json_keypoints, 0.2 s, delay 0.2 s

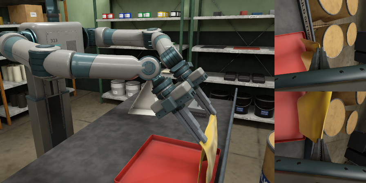R 963 -112 229, 62 15 -77, 75 18 64, 2. L 911 100 227, 62 15 -77, 75 18 64, 2. Base. Camera 1184 -670 563, -61 73 -31, 77 63 -2
{"right": {"points": [887.6, -130.4, 320.5, 954.3, -114.3, 221.4, 970.9, -110.3, 235.7]}, "left": {"points": [836.2, 82.5, 318.8, 919.4, 102.1, 233.8, 902.7, 98.1, 219.5]}, "base": [0.0, 0.0, 0.000]}

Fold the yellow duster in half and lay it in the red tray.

{"right": {"points": [887.6, -130.3, 320.5, 954.9, -114.2, 221.9, 970.5, -110.4, 235.5]}, "left": {"points": [835.7, 81.7, 319.4, 918.1, 101.1, 233.8, 903.2, 97.5, 221.0]}}
